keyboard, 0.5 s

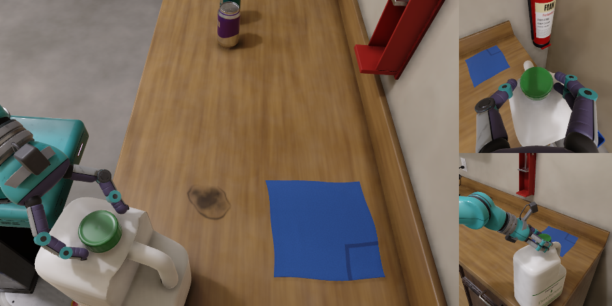R -142 405 169, 69 58 -43, -53 0 -85, 55, tips 0 -35 122, 10 34 123, -10 34 123. Camera 1596, 4 82 57, 100 -4 0

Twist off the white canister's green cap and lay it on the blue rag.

> d1 e16
